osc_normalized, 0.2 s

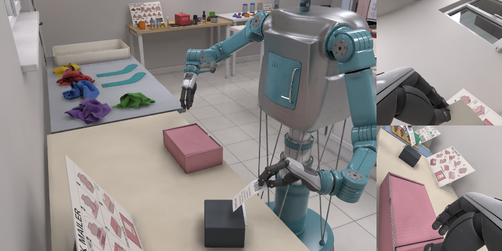R 447 -199 164, 12 12 -99, 69 70 17, 26, tips 15 26 125, 21 67 126, 4 68 125. L 495 424 180, 80 -38 -47, -42 20 -88, 0, tips 15 -40 124, 21 -50 125, 4 -54 125. Base. Camera 957 1033 718, -34 -83 -44, -92 39 -3

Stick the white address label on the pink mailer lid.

[0.000, 0.000, 0.000, 0.000, 0.000, 0.000, 0.45, 0.000, 0.000, 0.000, 0.000, 0.000, 0.000, 0.000, 0.000, 0.000, 0.000, 0.000, 0.000, 0.000, 0.000, 0.000, 1.00, 0.000, 0.000, 0.000, 0.000, 0.000, 0.000, 0.000, 0.000, 0.000, 0.000, 0.000, 0.000]
